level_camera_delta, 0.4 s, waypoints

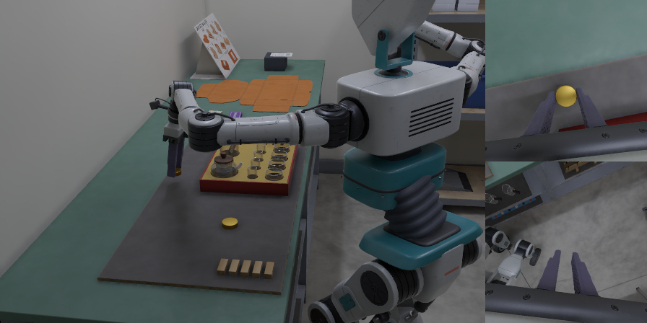R 511 619 1960, 0 100 0, 66 0 75, 24. L -238 739 1588, -17 99 4, 24 0 97, 44. Base. Camera 802, -1 41 91, 100 3 0

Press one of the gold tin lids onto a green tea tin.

R500500500 L577437612500500500489 B500500500
